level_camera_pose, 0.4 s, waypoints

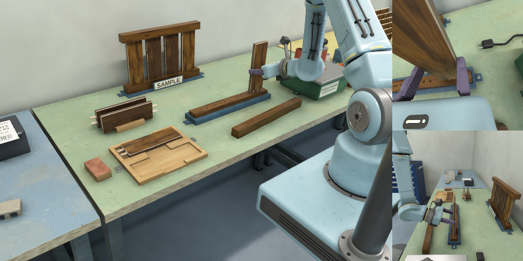R 263 468 1175, -56 32 77, 81 1 59, 62. Base. Camera 592, 1 53 84, 100 -2 0
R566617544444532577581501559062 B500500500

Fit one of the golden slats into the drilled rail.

R565617544444533576581500559072
